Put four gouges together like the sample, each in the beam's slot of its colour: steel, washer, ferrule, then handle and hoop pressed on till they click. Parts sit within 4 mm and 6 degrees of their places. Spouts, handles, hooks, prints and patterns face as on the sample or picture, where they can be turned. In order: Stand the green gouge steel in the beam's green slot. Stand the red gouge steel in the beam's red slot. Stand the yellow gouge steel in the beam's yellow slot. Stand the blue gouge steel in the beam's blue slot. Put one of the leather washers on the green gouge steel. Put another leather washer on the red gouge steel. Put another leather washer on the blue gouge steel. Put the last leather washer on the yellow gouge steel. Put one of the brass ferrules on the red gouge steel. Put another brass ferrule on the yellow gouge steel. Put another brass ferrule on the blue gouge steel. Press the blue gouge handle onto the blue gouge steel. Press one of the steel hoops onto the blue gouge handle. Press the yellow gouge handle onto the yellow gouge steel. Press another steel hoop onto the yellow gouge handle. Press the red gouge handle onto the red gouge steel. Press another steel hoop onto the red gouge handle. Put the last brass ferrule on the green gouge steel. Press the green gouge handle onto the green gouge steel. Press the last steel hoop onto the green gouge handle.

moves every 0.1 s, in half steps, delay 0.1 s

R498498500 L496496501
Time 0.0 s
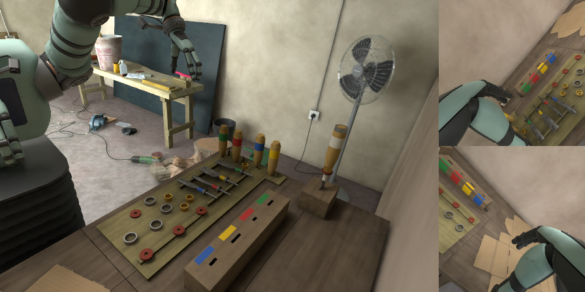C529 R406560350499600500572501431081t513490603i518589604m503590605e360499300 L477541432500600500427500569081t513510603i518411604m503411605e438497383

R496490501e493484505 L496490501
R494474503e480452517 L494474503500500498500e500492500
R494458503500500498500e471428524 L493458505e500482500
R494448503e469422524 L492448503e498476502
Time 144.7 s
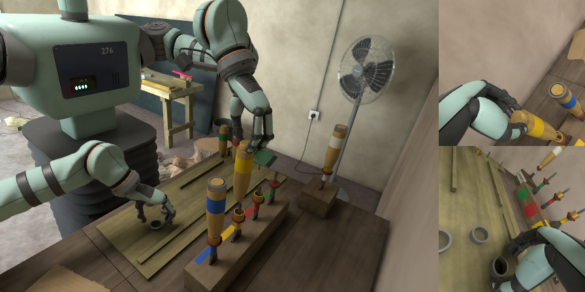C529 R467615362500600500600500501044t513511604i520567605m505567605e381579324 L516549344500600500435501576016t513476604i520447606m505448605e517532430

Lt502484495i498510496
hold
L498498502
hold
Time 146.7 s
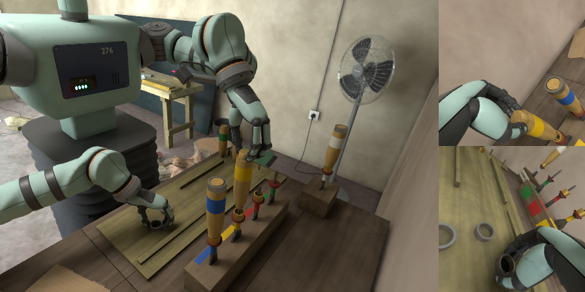C529 R467619363500600500600500501025t513520604i520557605m505558605e380580325 L516555344502600498435503576016t513476604i520447606m505448605e517536432

Rt501512498 L498522502
L498522502
Rt501512497 L498522502
Ri499493499 L498524502
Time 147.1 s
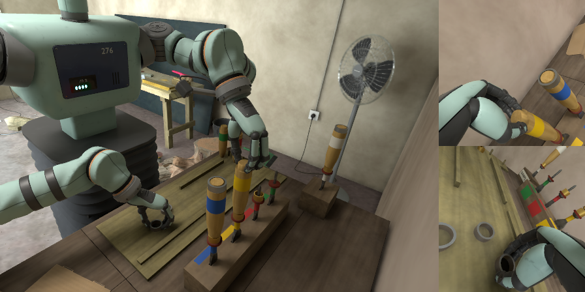C529 R467619363500600500600500501025t513520604i520557605m505558605e380580325 L516560344502600498435503576016t513476604i521447606m505448605e517539432

Rt501513497 L500530500502500502500
L504534499
hold
hold
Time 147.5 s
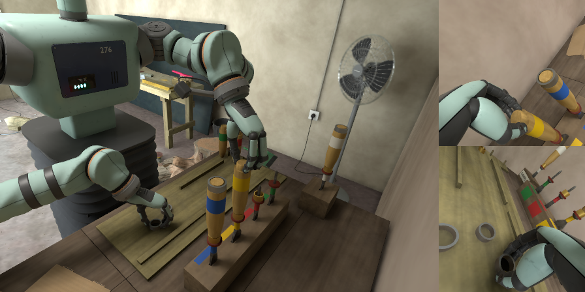C529 R467619363501600500600499501025t513520604i520557606m505558605e380580325 L515560345503600496435504576016t513476604i521448605m505448604e517540432

R504498497
L502534500
R504486497 L502524500t501487497i499507498m500505498
R502466498 L502508500t500500501i500501500m500501500
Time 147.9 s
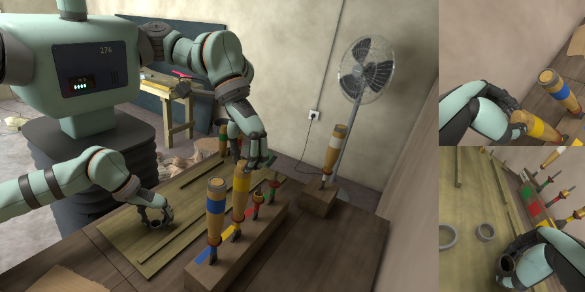C529 R467619363501600500600499501025t513520604i520557606m505558605e380580325 L515560344502600496435504576016t513476604i521448605m505448604e517540432

R506438497 L502498500t500501500i500499500m500499500
R510408497 L500494502t500501500i500498500m500498500
R514388496 L499482504t500501499i500497500m500497500
R523380495t501514496i499491497m500494498 L495464507t500502500i500497500m500497500
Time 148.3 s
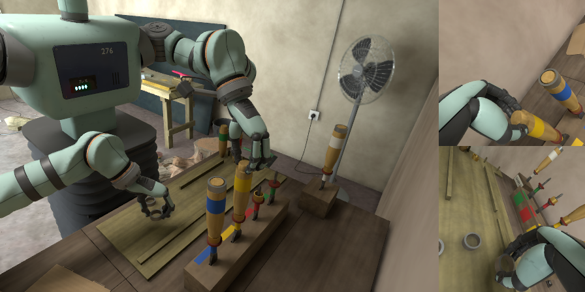C529 R469607362500600500600500501025t513520604i520557606m505558605e384576321 L516560344501600498435502576019t513479604i521447606m505447604e517539432

R535380489t502515496m500493498 L498454529500504500500t500508500i500490500m500491501
R548382483 L503458562500508500500t500506500m500491501
R560388480 L507472594500512500500
R570396478 L510488614500514502500i499497500
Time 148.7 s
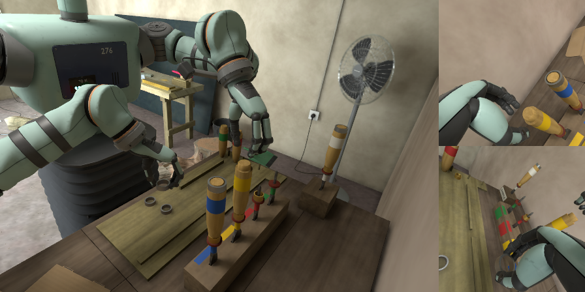C529 R476581359500600500600500502024t513520604i520557605m505557605e398560314 L516552350502600498437503578033t513484604i521438606m505439605e520536437

R577404475 L509502620502514502500i499499500
R585412470e569444515 L507510622502512502500e520520614
R588422468e570454527 L507516620502512502500e508522618
R592436465 L506520618504512501500e499520623
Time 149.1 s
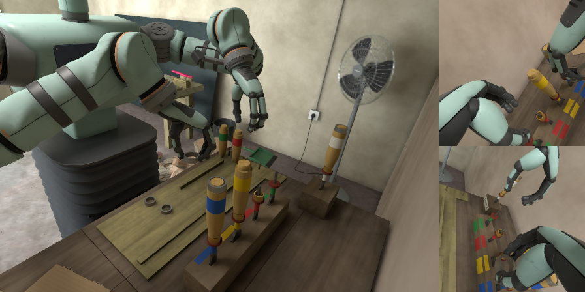C529 R493560353500600500600500502024t513520604i520557605m505557605e413544315 L518552375501600497445503584037t513485604i520436606m505436605e526538461

R586458466 L506524618504512501500e485516627
R575486471498502498500 L506528618502512502500e472516633
R550508479 L506532616502510500500e460514631
R523524489 L506538614502510500500e445514631
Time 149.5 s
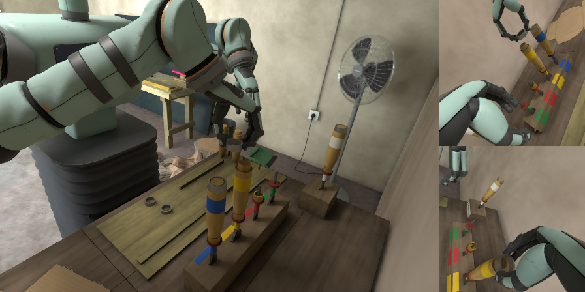C529 R514551346499600501600501501024t513520604i520557605m505557605e428537323 L520558404501600498454502589037t513485604i520436606m505436605e521543497

R503522495 L505542610502512502500e430516625
R498510498 L505546608504512501500e419526612
L504552602504510499500e412544593
L505560594502508500500e409558571
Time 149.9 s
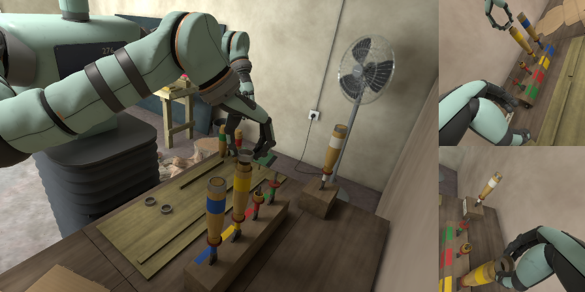C529 R516555345500600500600500501024t513520604i520557605m505557605e428539324 L521567425500600499461501592037t513485604i520436606m505436605e508546517

L504564574502506500500e418558550
L503562550e437550527
L502550528e457540512
R496498499 L498536512
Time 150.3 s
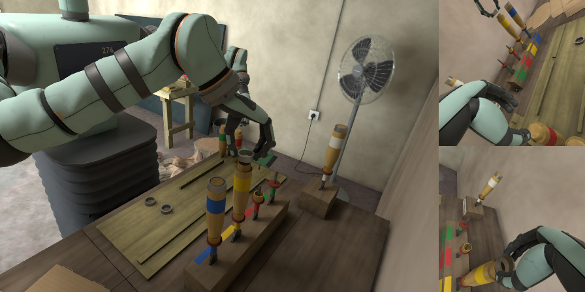C529 R516555345500600500600500501024t513520604i520557605m505557605e428539324 L522581441500600499465501594037t513485604i520436606m505436605e490559529

L497520505
hold
hold
hold
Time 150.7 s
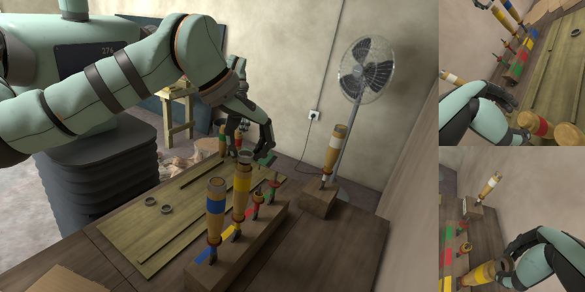C529 R516555345500600500600500501024t513520604i520557605m505557605e428539324 L522586443500600500465500594037t513485604i520436606m505436605e486563529

L498498498
hold
R494498497
hold
L496496501
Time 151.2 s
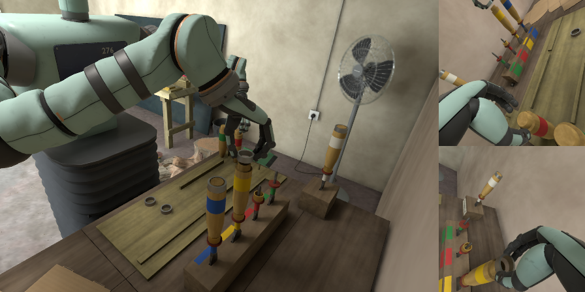C529 R516555345500600500600500501024t513520604i520557605m505557605e427539323 L522586443500600500465500594037t513485604i520436606m505436605e486563529

hold
hold
R498500502504500499500 L496508501t500498501i500504500m500503500
R498502502506500499500 L496516499t500495501i500506500m500505500
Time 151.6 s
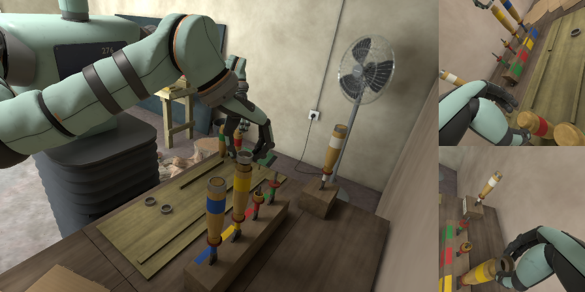C529 R516555345500600500600500501024t513520604i520557605m505557605e427539323 L522587443500600500465500594037t513485604i520436606m505436605e486563529

R496506501 L496514499t500495500i500506500m500505500
R496508501 L496508501t500495500i500506500m500505500
R498510500 L498502500t500495500i500506500m500505500
R498510500 Lt500496500i500506500m500505500
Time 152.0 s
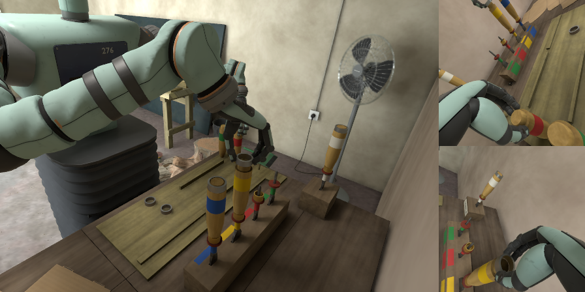C529 R516557345500600502600500501024t513520604i520557605m505557605e427541323 L522590443500600500465500594025t513480605i520443606m505443605e485565529

Lt500495500i500506500m500505500
R496500501 Lt500500499i500507500m500501500
Lt500496499i500503499m500502499
Lt501489497i499504498m500504498
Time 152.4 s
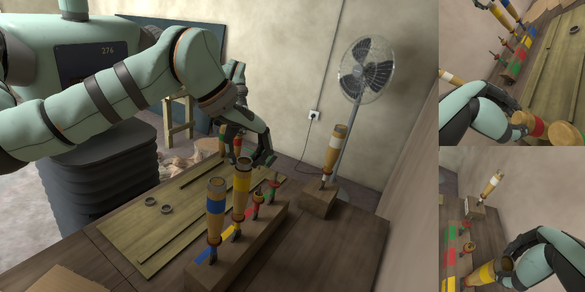C529 R516559345500600502600500501024t513520604i520557605m505557605e427542324 L522590443500600500465500594020t513480605i520449606m505446605e485565529

Lt502482495i499506497m500507497
Lt502481495i498508497m499508497
L496496499
Lt502483495m499509496
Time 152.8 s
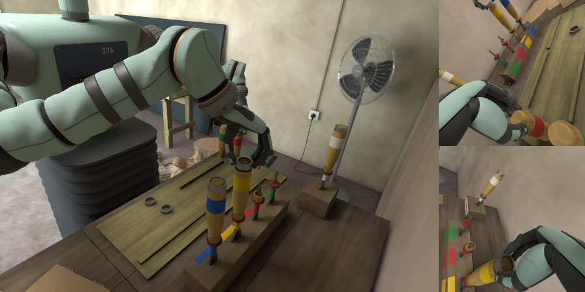C529 R516559345500600502600500501024t513520604i520557605m505557605e427542324 L522590443500600500465500594018t513477604i520448606m505445605e485565529

L496498499
hold
hold
hold
R498506498t503524492i498487496m499490496
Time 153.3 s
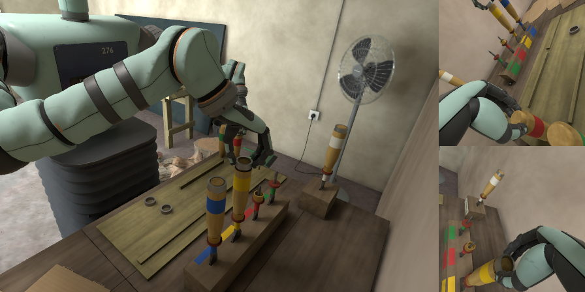C529 R516559345500600502600500501024t513520604i520557605m505557605e427542324 L522590442500600500465500594018t513477604i520448606m505445605e485565529

R499516496t504532487i498483494m499486494
R499520496
R498526498t504533486i497482494m500485494
R498524498
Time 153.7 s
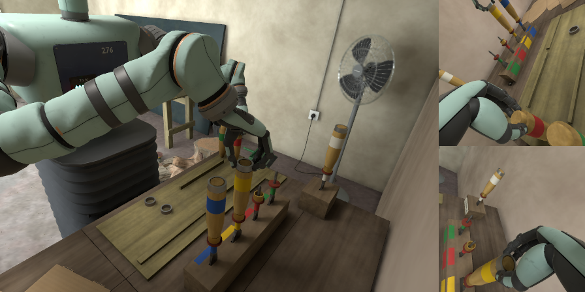C529 R516560345501600502600499501022t513521604i521555605m504556603e426543324 L522590443500600500465501594018t513477604i520448606m505445605e485565528

hold
hold
hold
R499510494t502526491i498487496m500489497 L500476498
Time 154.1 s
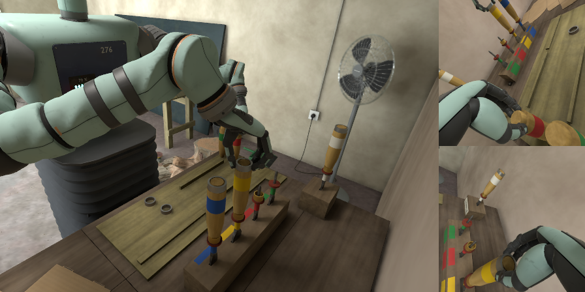C529 R516561345502600502600498501023t513521604i521555605m504556603e426543324 L521590443500600499465501594018t513477604i520448606m505445605e485565528

R497500496t501509498i499496499m500496499 L499452496e523472503
R497496496t500499500i500501500m500500499 L500428486e542452498
R498490498t500499500m500501499 L500408472e561432490
R494472501t500499500i500502500m500502500 L499404446t501484495e582418466
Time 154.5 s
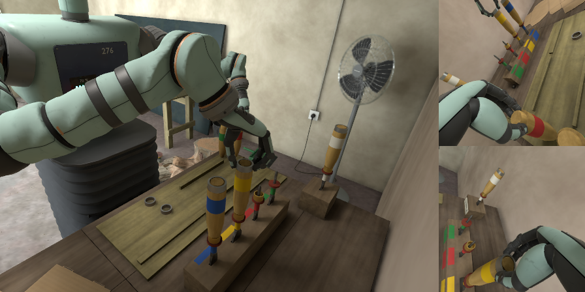C529 R516560345500600502600500501025t513519604i521556605m504557604e427543324 L522581441500600500465500594018t513477604i520448606m505445605e490559529

R488454504t500499500i500502500m500502500 L499412421e593416443
R465448521t500494500i500506500m500506501 L503426405e592428421
R439456541t500492500i500509500m500509501 L504436396e585454399
R419492554498500500500m501507501 L503444391e575480385
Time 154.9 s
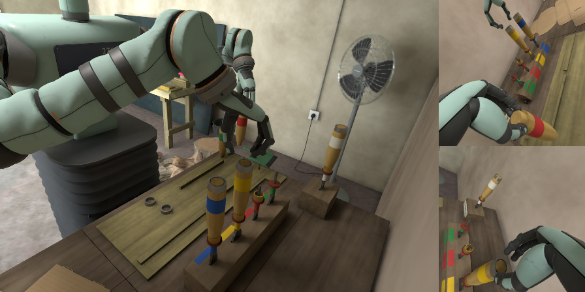C529 R513552347501600502600499501030t513517604i521560605m504560604e426538322 L523563426500600500465500594018t512477604i520448606m505445605e510541517

R406530562t500497500i499505500m501504501 L504452384e565494372
R404554564 L504458382i499510497e550500366
R408568561 L504462380e536500366
R413574558 L503466378e524498365
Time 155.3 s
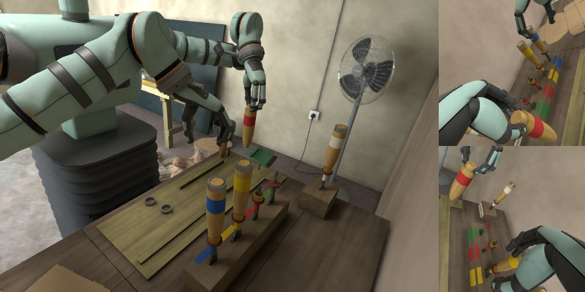C529 R495557359501600501600499501044t513511604i520567605m505567605e417542316 L525553402500600501465499593016t512477604i520448606m505448604e524537491

R417582556500498502500 L501474379
R421586555 L502480383
R425588553500500500500e460572516 L503484389
R428594550e455580524 L501494405
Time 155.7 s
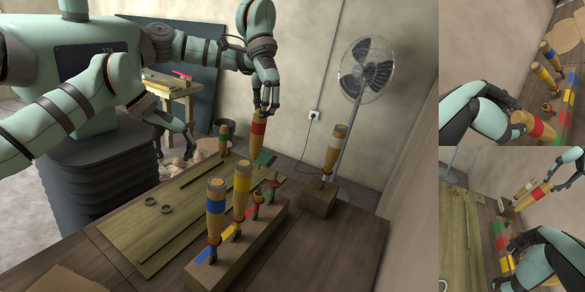C529 R475577373501600500600499501044t513511604i520568605m505567605e406559317 L527546373499600501465499594016t512477604i520448606m505448604e527534458

R434596546e450580529 L498504428
R443598540 L498514456
R454598535 L497520480
R469588524 L497514494
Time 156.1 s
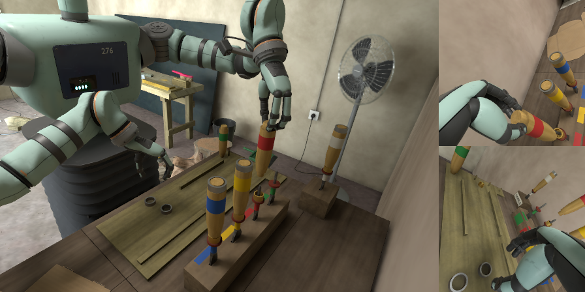C529 R463596381501600500600499501044t513511604i520568605m505567605e397572322 L528547360500600500465500594016t512477604i521448606m505448604e525535448

R480574515
R489552508
R494532503
R498516500 Lt503484496i498511496m500506498
